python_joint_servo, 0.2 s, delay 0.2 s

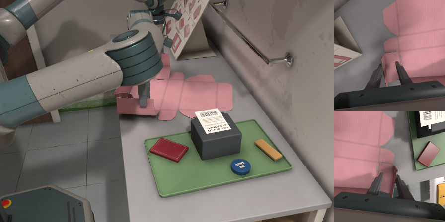R joints 109 16 -101 100 -72 87 -74, 546 -29 815, -5 -10 -99, -43 -90 11, 45. L joints 116 32 -120 87 107 -79 22, 680 251 816, 5 10 -99, -43 -90 -11, 45. Torso joints 472. Base. Camera 364 -959 1412, 22 79 -57, 96 -29 -4
right.servo_j([1.894, 0.286, -1.767, 1.748, -1.252, 1.525, -1.291])
right.gripper.move(0.045)
left.servo_j([2.030, 0.562, -2.096, 1.526, 1.872, -1.380, 0.391])
left.gripper.move(0.045)
torso.move(0.472)
base.move(0.000, 0.000, 0.000)

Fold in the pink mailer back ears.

right.servo_j([1.791, 0.347, -1.762, 1.662, -1.380, 1.393, -1.416])
right.gripper.move(0.110)
left.servo_j([1.884, 0.465, -2.033, 1.283, 1.973, -1.345, 0.261])
left.gripper.move(0.110)
